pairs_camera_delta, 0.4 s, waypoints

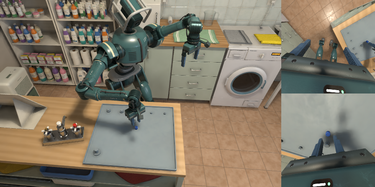R -29 169 1154, 2 73 68, -81 41 -42, 34. L 295 -198 1162, 2 74 68, -75 46 -48, 110. Base. Camera 1837, -2 -74 -68

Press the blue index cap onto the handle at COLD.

R: position x=+1 y=+19 z=+17 | base forward=+0 left=+0 turn_left=+0.0
